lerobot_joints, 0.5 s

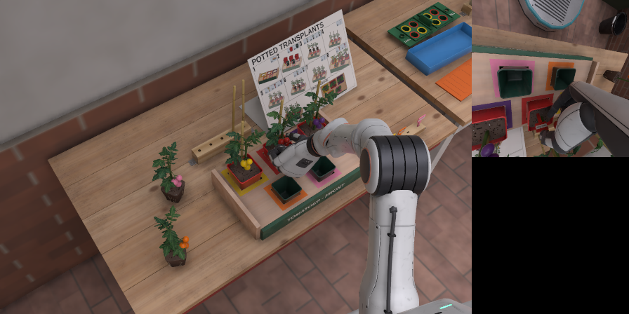R joints 21 35 106 54 36 123, 726 -139 922, 88 -6 -47, -35 58 -74, 18, tips 21 38 177, 22 94 178, 9 61 103, -14 58 92, -31 57 83. Torso joints 595. Base. Camera -43 339 2119, 54 -22 -82, -37 -93 0
{"j1.pos": 20.5, "j2.pos": 35.4, "j3.pos": 105.8, "j4.pos": 53.8, "j5.pos": 35.6, "j6.pos": 123.3, "grip.pos": 13, "thumb_x.pos": 20.5, "thumb_y.pos": 38.2, "thumb_z.pos": 176.9, "index_x.pos": 21.6, "index_y.pos": 94.2, "index_z.pos": 178.1, "middle_x.pos": 9.3, "middle_y.pos": 60.7, "middle_z.pos": 103.5, "ring_x.pos": -14.2, "ring_y.pos": 58.1, "ring_z.pos": 92.2, "little_x.pos": -30.8, "little_y.pos": 56.6, "little_z.pos": 82.6, "t1.pos": 595.0, "forward.pos": 0.0, "left.pos": 0.0, "turn_left.pos": 0.0}

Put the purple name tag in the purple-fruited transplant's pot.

{"j1.pos": 22.3, "j2.pos": 30.7, "j3.pos": 111.3, "j4.pos": 54.3, "j5.pos": 36.4, "j6.pos": 120.7, "grip.pos": 18, "thumb_x.pos": 21.9, "thumb_y.pos": 33.8, "thumb_z.pos": 176.4, "index_x.pos": 21.4, "index_y.pos": 97.8, "index_z.pos": 178.1, "middle_x.pos": 8.8, "middle_y.pos": 61.1, "middle_z.pos": 104.3, "ring_x.pos": -14.2, "ring_y.pos": 57.7, "ring_z.pos": 92.6, "little_x.pos": -30.3, "little_y.pos": 55.6, "little_z.pos": 84.0, "t1.pos": 595.0, "forward.pos": 0.0, "left.pos": 0.0, "turn_left.pos": 0.0}
